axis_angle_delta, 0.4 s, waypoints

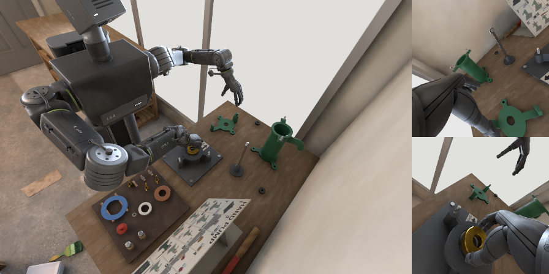R 325 172 86, 0 0 -100, 11 99 0, 51, tips 13 7 105, 21 71 105, 5 71 105, -8 36 47, -19 36 43. L 294 457 205, 0 0 -100, -100 0 0, 81, tips 13 10 103, 18 -89 104, 3 -89 105, -11 -90 102, -24 -88 86. Base. Camera 717 -216 839, -40 50 -77, 71 70 7

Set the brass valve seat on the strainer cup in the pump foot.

right position: 0.0 0.1 -0.5; rotation: 0.54 -0.17 0.83 0.4; gripper: 3.7; thumb: 0.0 1.7 -0.2; index: -0.1 -0.8 0.0; middle: 0.0 -0.7 -0.1; ring: 0.0 -0.1 0.1; little: 0.0 0.0 0.0
left position: 0.0 -0.1 0.0
base: 0.0 0.0 0.0
